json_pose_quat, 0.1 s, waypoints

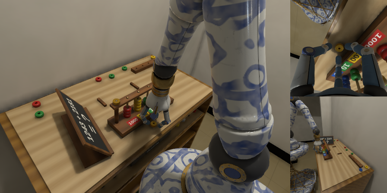R 346 -102 43, 0 -1 -100, 100 1 0, 39, tips 0 -28 147, 24 13 146, -24 13 147. Base. Camera 75 305 570, 49 -59 -64, -71 -70 10
{"arm": {"position": [0.346, -0.102, 0.043], "rotation": [0.005, 0.705, 0.709, -0.004], "gripper": 0.039, "thumb": [0.000, -0.028, 0.147], "index": [0.024, 0.013, 0.146], "middle": [-0.024, 0.013, 0.147]}, "base": [0.000, 0.000, 0.000]}

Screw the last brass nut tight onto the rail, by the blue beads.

{"arm": {"position": [0.346, -0.102, 0.035], "rotation": [0.007, 0.705, 0.709, -0.003], "gripper": 0.038, "middle": [-0.024, 0.014, 0.147]}}
